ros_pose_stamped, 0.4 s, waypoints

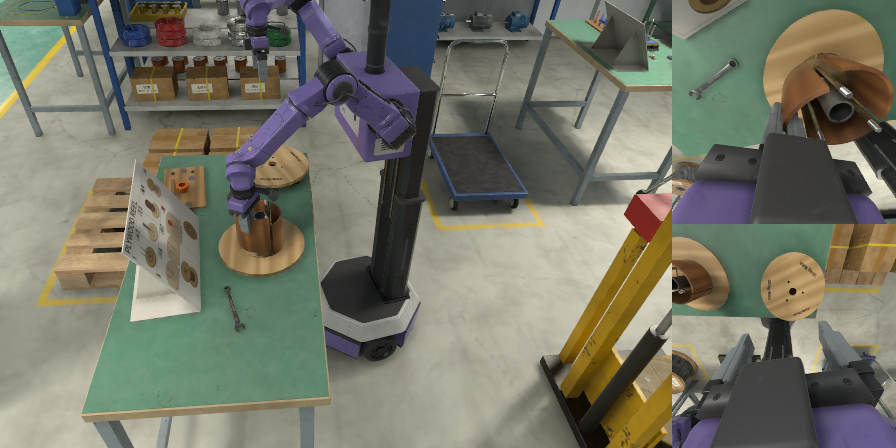R 402 -136 1297, 0 0 -100, 0 -100 0, 94. L 546 308 1021, 0 0 -100, -62 -79 0, 9. Base. Camera 656 1408 1981, -25 -71 -66, -95 30 3
right_pose: {position: {x: 0.4021, y: -0.1362, z: 1.2968}, orientation: {x: -1.000, y: 0.000, z: 0.000, w: 0.000}}
right_gripper: {position: 0.0940}
left_pose: {position: {x: 0.5465, y: 0.3077, z: 1.0212}, orientation: {x: -0.946, y: 0.326, z: -0.001, w: 0.001}}
left_gripper: {position: 0.0093}
base: {forward: 0.0000, left: 0.0000, turn_left: 0.000}

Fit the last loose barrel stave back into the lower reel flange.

right_pose: {position: {x: 0.4021, y: -0.1354, z: 1.2969}, orientation: {x: -1.000, y: 0.001, z: 0.000, w: 0.000}}
left_pose: {position: {x: 0.5438, y: 0.2891, z: 0.9945}, orientation: {x: -0.942, y: 0.336, z: -0.002, w: 0.000}}
left_gripper: {position: 0.0065}
